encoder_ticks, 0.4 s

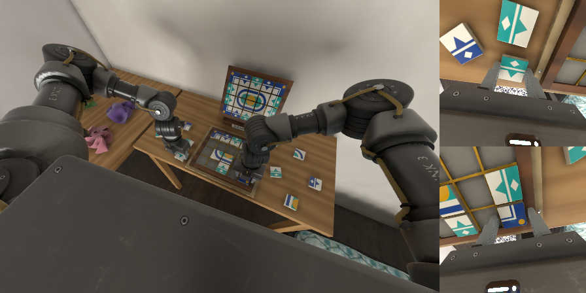R joints 87 -4 -114 110 -68 -10 28, 366 -7 814, 0 0 -100, -10 -100 0, 58. L joints 88 47 -121 123 -63 -18 -27, 382 312 799, 0 0 -100, -16 -99 0, 47. Torso joints 726. Base. Camera 116 23 1416, 51 17 -84, 33 -95 0
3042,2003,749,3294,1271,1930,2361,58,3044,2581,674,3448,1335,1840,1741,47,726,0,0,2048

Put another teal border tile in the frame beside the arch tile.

3069,2018,760,3334,1265,1944,2346,58,3072,2578,685,3471,1311,1861,1812,41,726,0,0,2048
